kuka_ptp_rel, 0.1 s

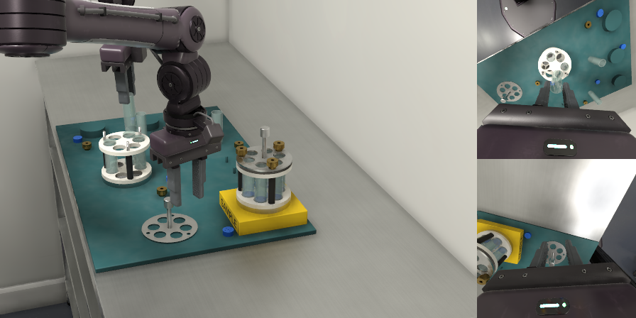R joints 123 60 -133 107 -72 11 23, 450 -334 132, -1 0 -100, -94 -34 1, 35. L joints 122 3 -111 102 -72 25 155, 414 -21 202, 6 10 -99, 51 85 12, 25. Torso joints 822. Base. Camera 173 -1420 748, 29 85 -44, 95 -32 0

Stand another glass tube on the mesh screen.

R: PTP_REL {A1 -0.05, A2 -0.07, A3 0.01, A4 -0.04, A5 0.03, A6 0.01, A7 0.03}
L: PTP_REL {A1 -0.46, A2 -1.43, A3 0.31, A4 0.54, A5 0.06, A6 -0.81, A7 1.96}
L: GRIP(15.6)
